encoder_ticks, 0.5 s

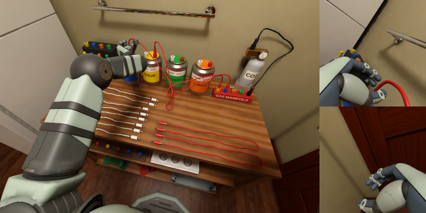R joints 137 -1 -38 124 2 39 115, 497 -501 167, 90 -7 -42, -16 -97 -18, 26, tips 12 20 104, 20 58 105, 6 59 105, -8 34 55. L joints 116 7 17 60 47 35 97, 769 346 259, 100 1 -5, 1 -100 -3, 15, tips 13 -25 104, 20 -52 105, 5 -53 105, -8 -34 56. Torso joints 594. Base. Head 14 50. Camera 130 18 583, 62 15 -77, 24 -97 0
3602,2032,1610,3453,2074,2491,3353,26,12,20,104,20,58,105,6,59,105,-8,34,55,3363,2129,2239,2730,2582,2448,3147,15,13,-25,104,20,-52,105,5,-53,105,-8,-34,56,594,0,0,2048,2204,2617

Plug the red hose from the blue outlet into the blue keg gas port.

3602,2032,1610,3453,2074,2491,3353,26,12,20,104,20,58,105,6,59,105,-8,34,56,3363,2129,2239,2730,2582,2448,3147,2,12,-30,104,20,-42,105,5,-43,105,-8,-34,55,594,0,0,2048,2203,2617
